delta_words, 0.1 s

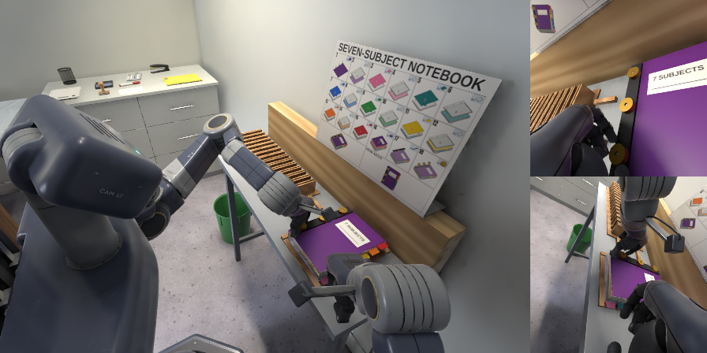R 127 479 263, 0 100 0, -1 0 100, 19, tips 17 24 106, 17 70 108, 6 44 74, -10 41 66, -21 39 60. L 95 550 501, 1 100 1, -49 1 -87, 18, tips 17 -24 106, 17 -70 108, 6 -44 74, -10 -41 66, -21 -39 60. Base. Camera 594, 0 60 80, 100 1 0

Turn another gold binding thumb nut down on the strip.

R left 1 close 1t500500500i500500500m500500500l500500500 L right 0 tipleft 1 open 1t499501501i499500500m500500500r500500499l500500500 B500500500
